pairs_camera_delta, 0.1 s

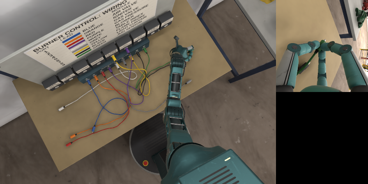R 311 -245 1265, 70 -30 65, 69 52 -51, 7, tips 0 -15 151, 5 3 147, -13 7 152. Base. Camera 1281, 0 -13 -99

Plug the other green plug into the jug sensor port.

position x=-39 y=-2 z=-25 rotation rx=-1.5 ry=+1.4 rz=-13.1 grip=-7 thumb thumb_x=+0 thumb_y=+8 thumb_z=-3 index index_x=-2 index_y=-1 index_z=-1 middle middle_x=+11 middle_y=-7 middle_z=-5 | base forward=+0 left=+0 turn_left=+0.0
